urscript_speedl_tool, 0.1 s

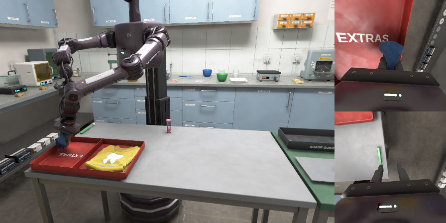R -565 357 1169, 0 100 0, -98 0 18, 40. L -520 467 928, -33 94 6, -93 -33 17, 16. Base. Camera 509, -1 32 95, 100 2 0

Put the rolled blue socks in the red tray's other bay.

speedl(in_tool([0.000, 0.000, 0.000, 0.00, 0.00, 0.00]), a=5) # right
rq_move(162) # right
speedl(in_tool([0.004, -0.006, 0.044, 0.00, 0.00, 0.00]), a=5) # left
rq_move(226) # left
set_base([0.000, 0.000, 0.00])
